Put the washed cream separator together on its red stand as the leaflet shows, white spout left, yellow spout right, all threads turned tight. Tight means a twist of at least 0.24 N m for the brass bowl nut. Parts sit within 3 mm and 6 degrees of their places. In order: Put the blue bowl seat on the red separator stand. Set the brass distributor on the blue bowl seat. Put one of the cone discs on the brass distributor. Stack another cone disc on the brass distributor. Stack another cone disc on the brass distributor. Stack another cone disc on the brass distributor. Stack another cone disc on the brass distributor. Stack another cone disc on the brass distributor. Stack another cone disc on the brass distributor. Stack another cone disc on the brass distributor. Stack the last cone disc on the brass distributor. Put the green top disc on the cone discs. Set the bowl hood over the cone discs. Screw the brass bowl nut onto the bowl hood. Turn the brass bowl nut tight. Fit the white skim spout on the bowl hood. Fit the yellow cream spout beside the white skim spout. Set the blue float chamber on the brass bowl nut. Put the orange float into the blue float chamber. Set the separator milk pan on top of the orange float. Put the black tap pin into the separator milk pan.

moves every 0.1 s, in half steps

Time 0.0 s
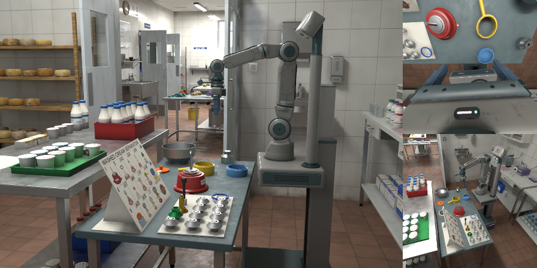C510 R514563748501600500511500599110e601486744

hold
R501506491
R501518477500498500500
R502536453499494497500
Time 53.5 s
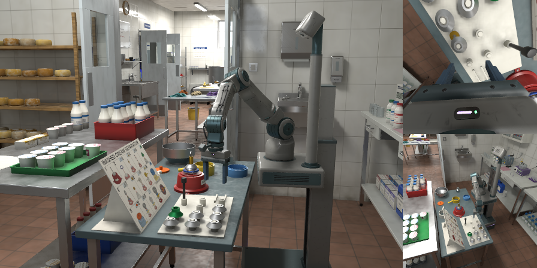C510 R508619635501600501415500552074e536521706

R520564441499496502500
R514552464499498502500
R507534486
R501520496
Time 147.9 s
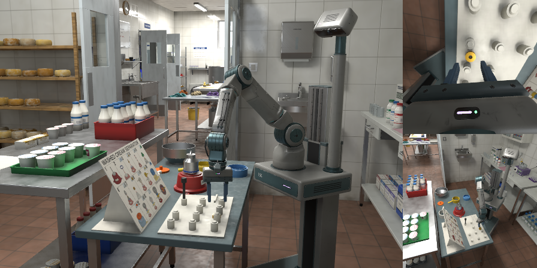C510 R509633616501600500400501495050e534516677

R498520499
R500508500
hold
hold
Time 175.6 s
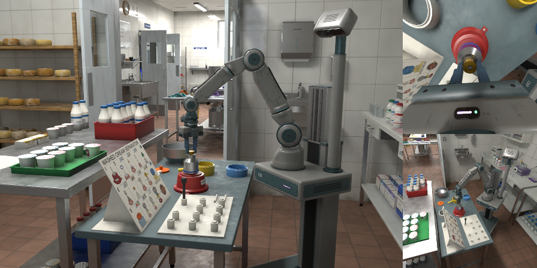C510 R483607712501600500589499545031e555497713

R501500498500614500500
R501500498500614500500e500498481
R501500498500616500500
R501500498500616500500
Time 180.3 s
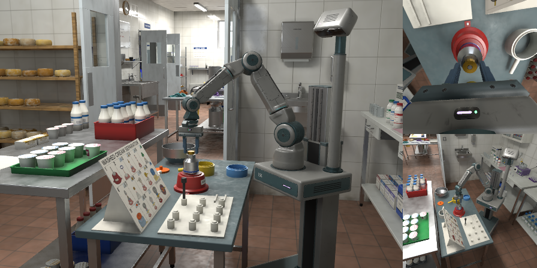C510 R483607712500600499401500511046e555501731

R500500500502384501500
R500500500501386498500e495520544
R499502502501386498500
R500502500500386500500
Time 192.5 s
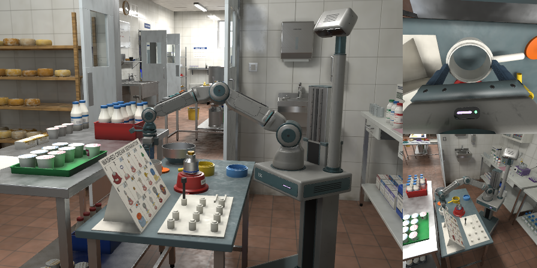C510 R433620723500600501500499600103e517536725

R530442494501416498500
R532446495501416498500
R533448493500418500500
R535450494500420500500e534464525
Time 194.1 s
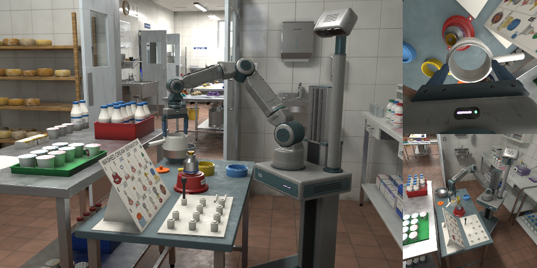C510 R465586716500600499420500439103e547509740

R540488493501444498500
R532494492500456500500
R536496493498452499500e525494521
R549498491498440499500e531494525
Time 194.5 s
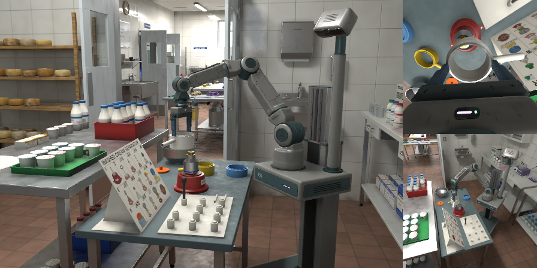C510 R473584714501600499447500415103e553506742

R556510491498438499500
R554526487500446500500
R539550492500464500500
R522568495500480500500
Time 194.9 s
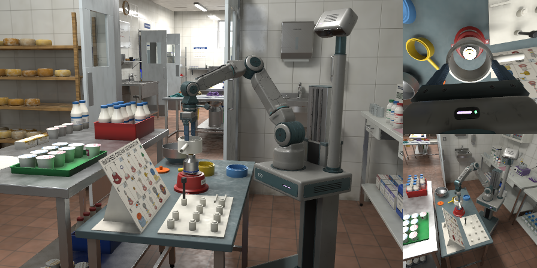C510 R482591712501600499477500403103e558505747

R507590500
R501598498500498500500
R500588500
R500564500
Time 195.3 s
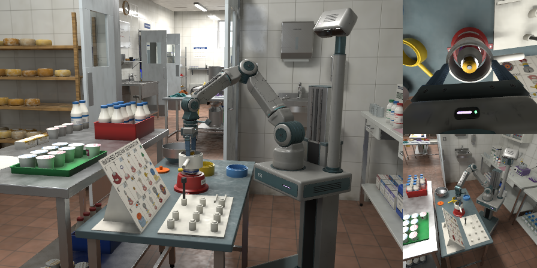C510 R483609712501600500479500402103e552511749

R502538501500500500500
R500520500
R500506500
hold
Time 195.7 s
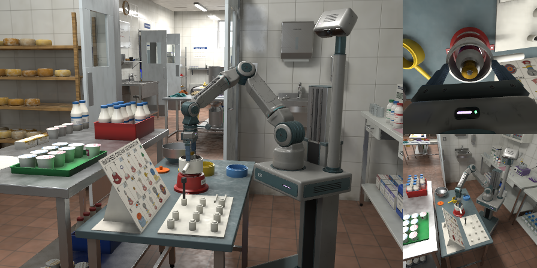C510 R483613712502600500479500402103e550513750

hold
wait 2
R500510500
R500522500
R500524500
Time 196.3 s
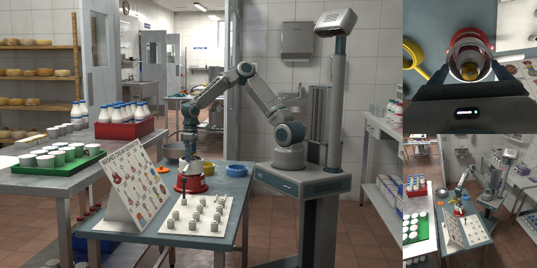C510 R483615712501600500479500402103e549513750

R500516500
R500508500
hold
hold
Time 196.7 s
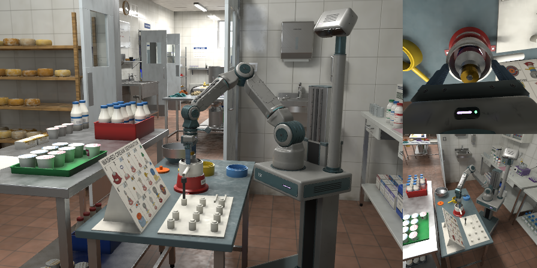C510 R483617712501600499479500402103e548514750

R500500500500500500510
hold
hold
hold
hold
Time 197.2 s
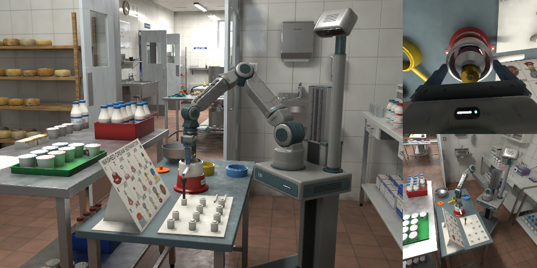C510 R483617712501600499479500402110e548514751

hold
R500482500e508496503
R500460500e516488501
R501434506502504501500e529476495
R504424512500508500500
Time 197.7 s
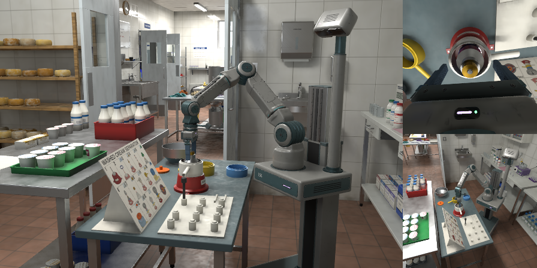C510 R483610712501600499479500402110e551512750

R507430529500516500500
R511450548500526500500
R517476573500540500500
R522498591500550500500
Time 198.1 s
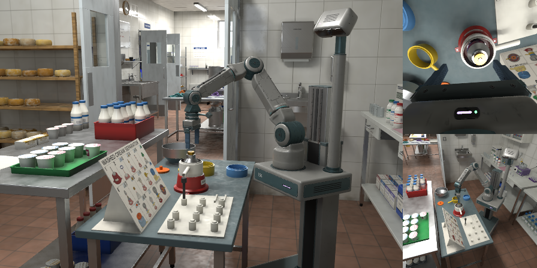C510 R485600721501600499462500407110e560506750

R525518600500556500500
R525528597500556500500
R523536596500556500500
R523540596501558498500
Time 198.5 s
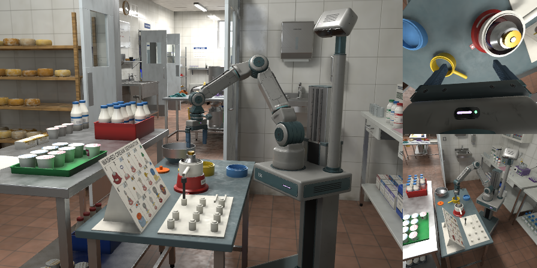C510 R490604740500600499430499428110e567505753

R523542599503560499500
R523542599502558501500
R523538592502552501500
R521536581500546500500e509516527
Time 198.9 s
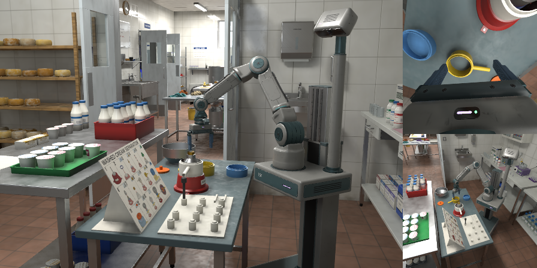C510 R495613760500600499408500461110e570506757

R517538576500542500500e505520529
R518544574500538500500e501522532
R515546560500526500500
R509542537502514501500
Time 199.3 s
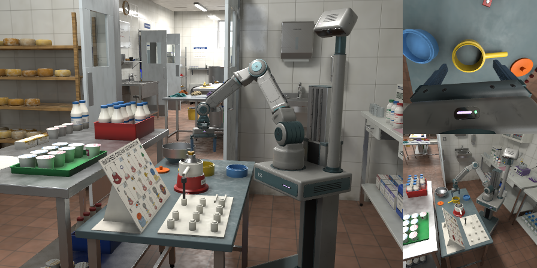C510 R499621774501600499401500486110e570511763

R503530517
R501516506
R500506500
hold
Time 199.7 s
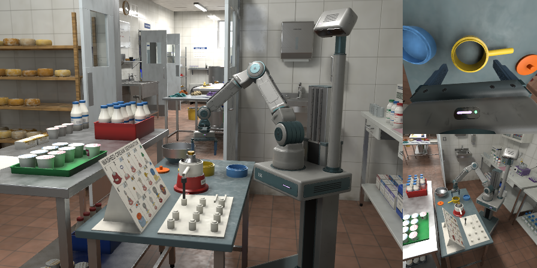C510 R500625776500600500401500488110e569512764

hold
hold
R500500500
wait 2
R500520500
R500542500499500497500
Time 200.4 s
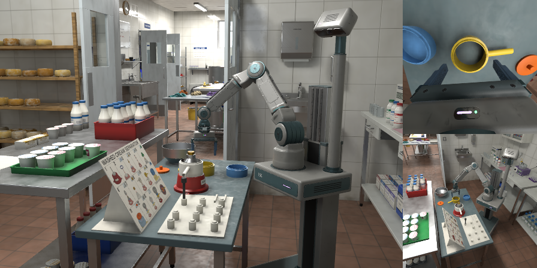C510 R500626776500600500401500488110e568513765

R500558500
R500556500
R501540498
R500522500
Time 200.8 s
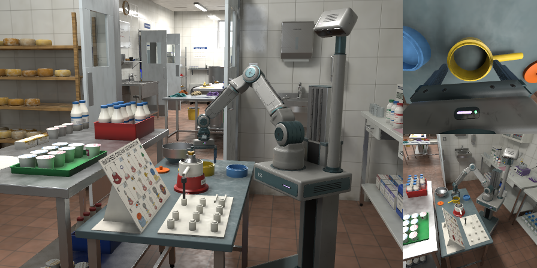C510 R500637776502600500401502487110e563518768

hold
R500502500
hold
hold
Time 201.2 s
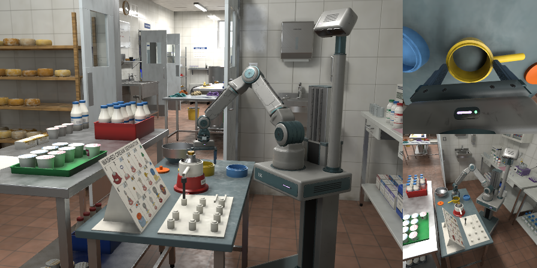C510 R500638776501600500401501488110e563519768

hold
R500500500500500500489
hold
hold
hold
R500500500500500500493
R500500500500500500504
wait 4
R500478500
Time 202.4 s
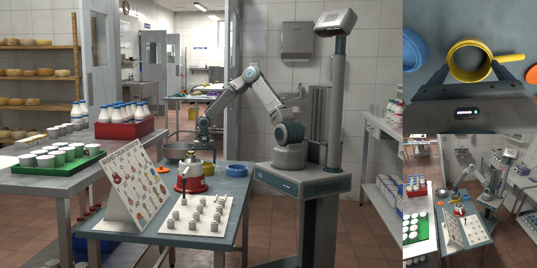C510 R500638776501600500401501487103e563519768

R499454497500504500500
R495424485500518500500
R492406468500534500500e525448454
R487398451500554500500e522442438
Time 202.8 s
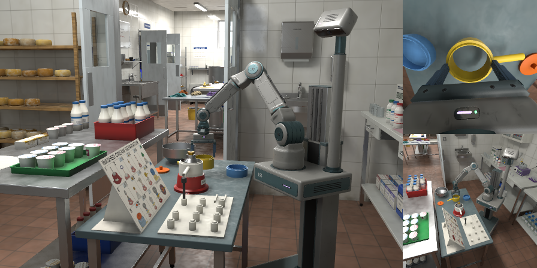C510 R499628774501600500400501495103e567511762

R488404442500570500500
R487420439500568500500
R487434444500560500500
R486440445500558500500
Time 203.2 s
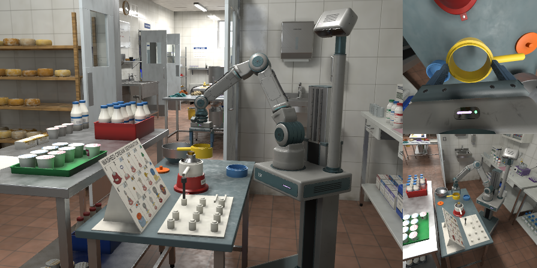C510 R496608762501600500409501542103e569501748

R485438440500562500500
R482434426500570500500
R481432413499576502500
R477436404499580502500
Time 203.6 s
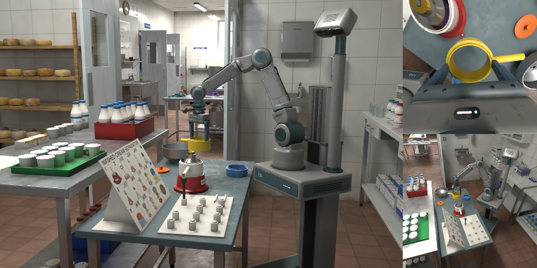C510 R493597750501600500433501575103e569495735

R475446403500580500500
R478462414498568499500
R482476429498554499500
R487486446500542500500
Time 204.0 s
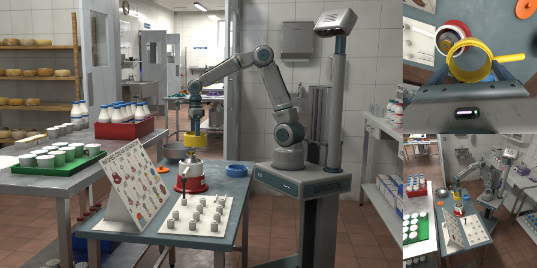C510 R487587730501600499482501598103e568493725

R490494453500534500500e492500490
R487502444500536500500
R484510430499542502500
R483526431500536500500
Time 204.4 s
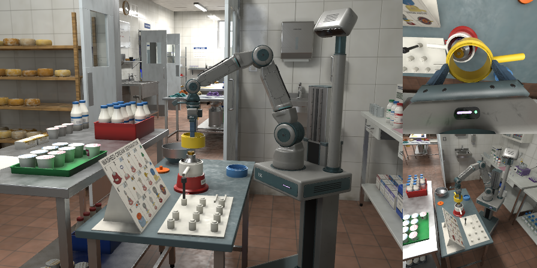C510 R485587721501600499504501600103e566493722

R487542446500524500500
R493554474500512500500
R497554491
R500540500
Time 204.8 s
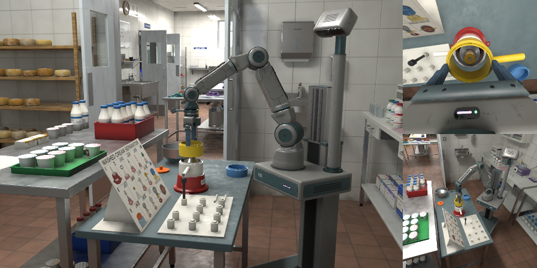C510 R483597712501600500520500598103e560496722

R500522500
R500508500
hold
hold
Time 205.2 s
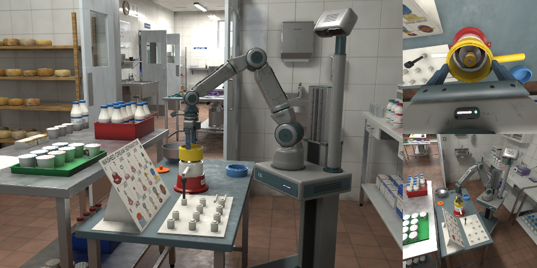C510 R483600712501600499520500598103e558496722

hold
hold
R500508500500502500500
R500516500
R502520501
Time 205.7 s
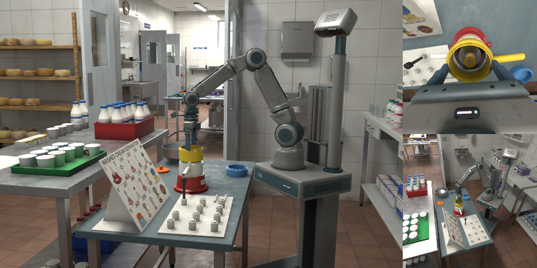C510 R483601712501600499520500598103e558497722

R502516501
R500510500
R498508499
hold
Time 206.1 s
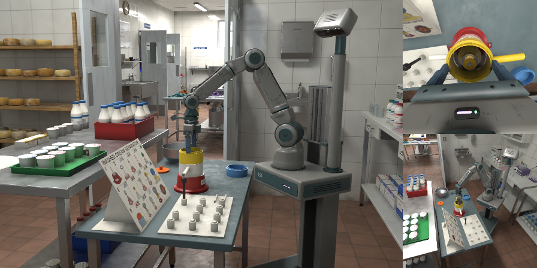C510 R483604712501600499520500598103e556497723

hold
hold
R500500500500500500510
hold
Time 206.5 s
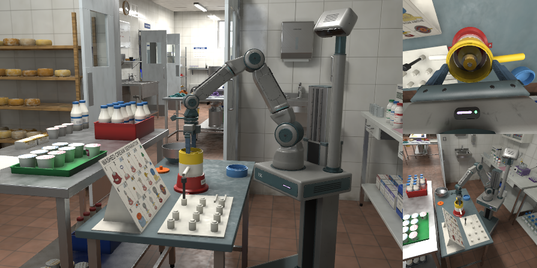C510 R483604712501600499520501598110e556497723

hold
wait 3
R502480501
R507460504
R518450517
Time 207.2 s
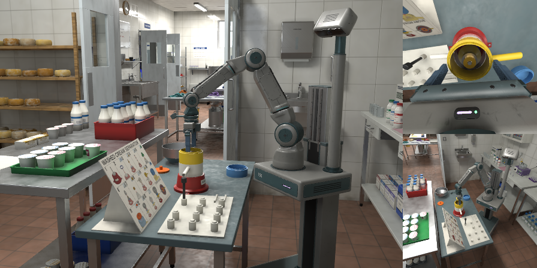C510 R483602712501600499520501598110e559496722

R533460534
R555482555
R571502570e561478502
R582520580
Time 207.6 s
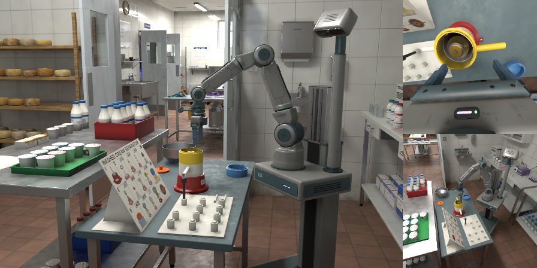C510 R491596720500600499520501598110e569492721

R580530582
R582536580
R583536578
R583536581
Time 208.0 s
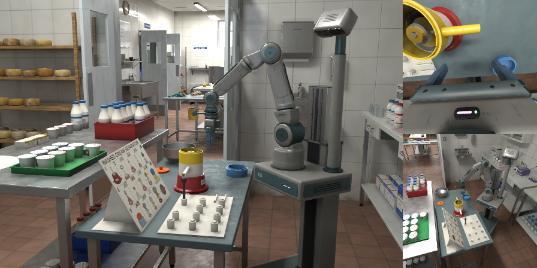C510 R509602737500600499520501598110e578489721

R582534580
R580536579
R580536579
R582538580503500499500
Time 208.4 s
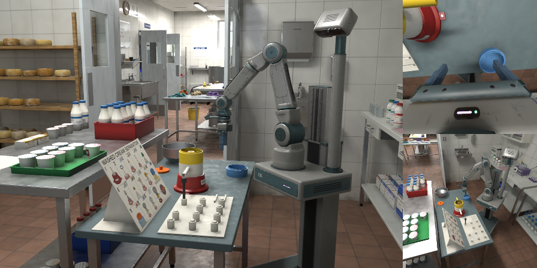C510 R526609753500600499520501598110e582489723

R580540579e514506538
R574550573e506512552
R564560563
R544564543
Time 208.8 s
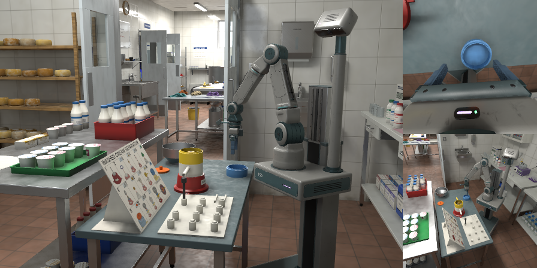C510 R540618766500600499520501598110e584491732

R525556524
R508538510
R502520504
R500506500
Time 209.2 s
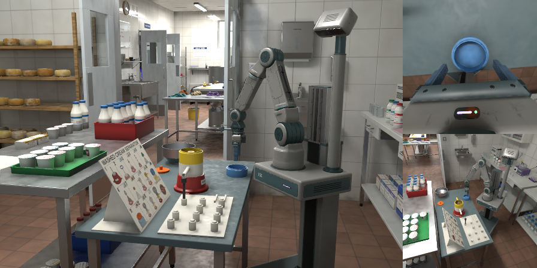C510 R545628770500600500520500598110e581494740

hold
hold
R500500500
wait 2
R500522500
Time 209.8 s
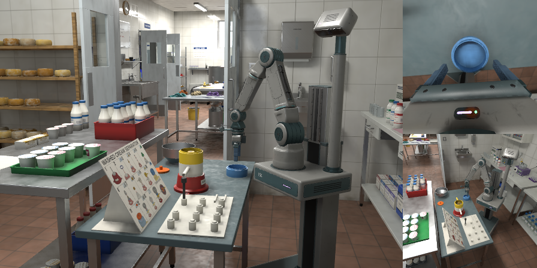C510 R545628770500600500520500598110e581494740

R500542500
R500558500
R500554500
R500540500
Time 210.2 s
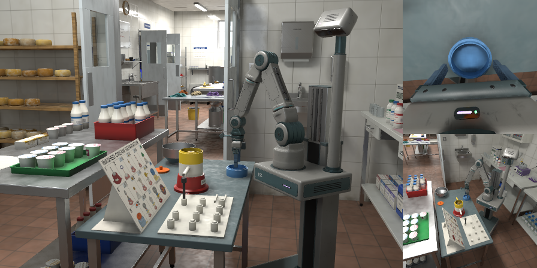C510 R545638770500600500520500598110e574499747

R500522500
R499508502
hold
hold
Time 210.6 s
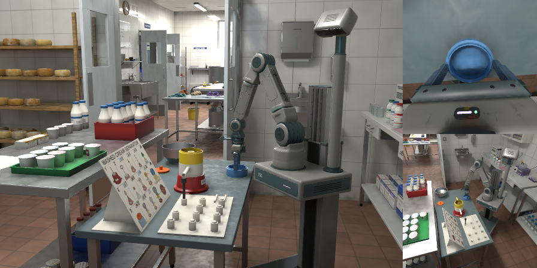C510 R545641770500600500520500598110e572501749

hold
R501500498500500500489
hold
R500500500
hold
R500500500500500500493
R500500500498500499504
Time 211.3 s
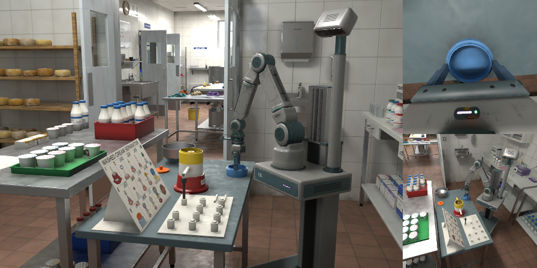C510 R545641770500600500520500598103e572500749

hold
hold
hold
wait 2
R500480500
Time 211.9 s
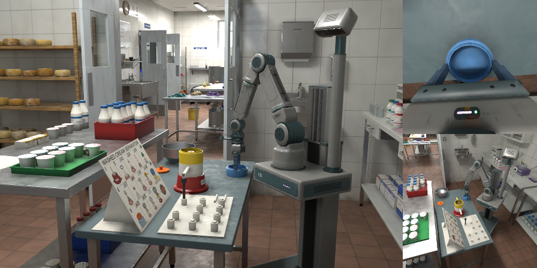C510 R545641770501600499520500598103e572501749

R498458496
R489430488
R478412476
R462404463
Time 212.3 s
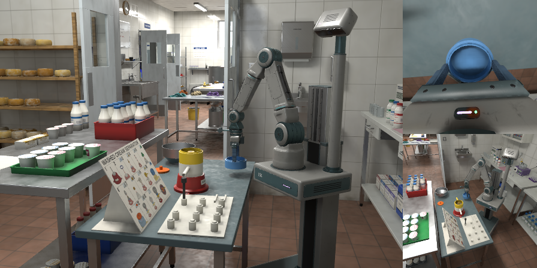C510 R542629768501600499520501598103e579494740

R451408454
R444416447500500500500
R440422442
R438426438
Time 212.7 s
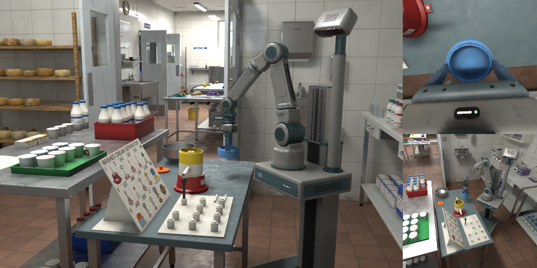C510 R530609757501600500520500598103e583489724

R436428437
R432432436
R431436433
R428444431
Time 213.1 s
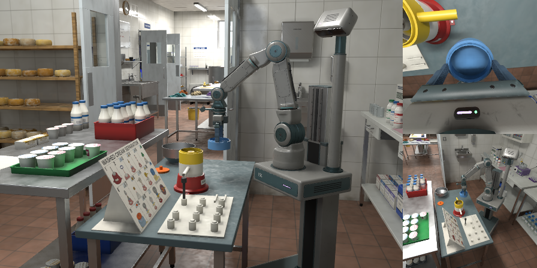C510 R516596744501600500520500598103e584487716

R427448428
R424456426
R422464425e467510517
R419474423
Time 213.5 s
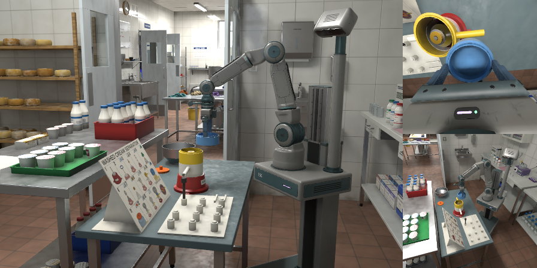C510 R501588729501600500520500598103e580488717

R420480421
R422488422
R427496428
R446510448
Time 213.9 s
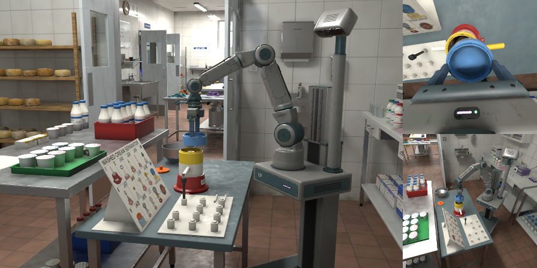C510 R485586715501600500521500598103e568492721

R467520466
R485520486
R495514497
hold
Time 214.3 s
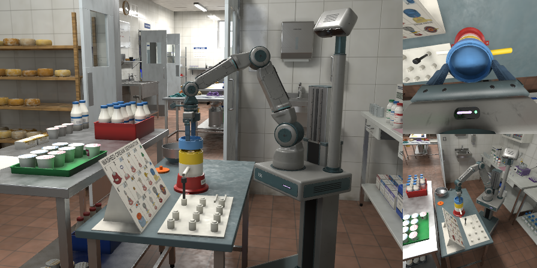C510 R482589712501600500521500598103e562494722

R502502501
hold
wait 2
R501508498
R501514498
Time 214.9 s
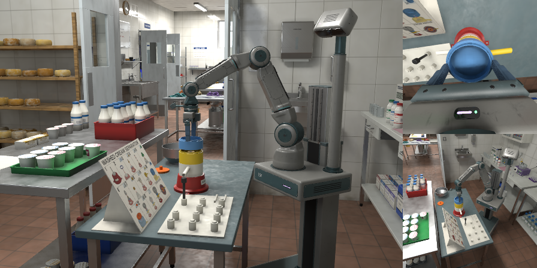C510 R483590712501600500521500598103e562495722

R501518498
R500516500
R500514500
R500510500
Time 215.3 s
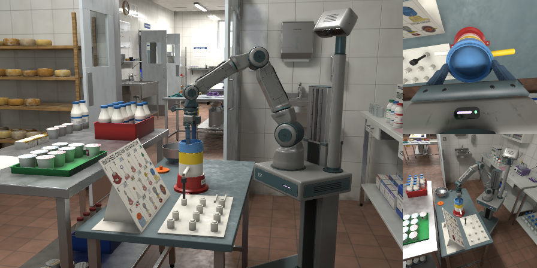C510 R483594712501600500520500598103e561495722

hold
hold
hold
R500500500500500500510
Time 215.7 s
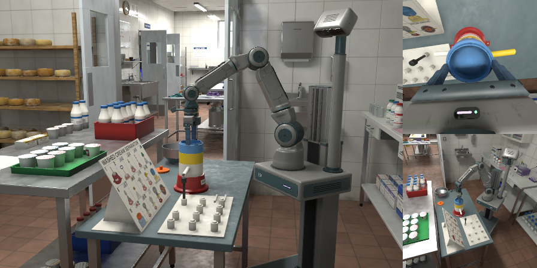C510 R483594712501600500520500598106e561495722

hold
hold
hold
R499484502
R495468508
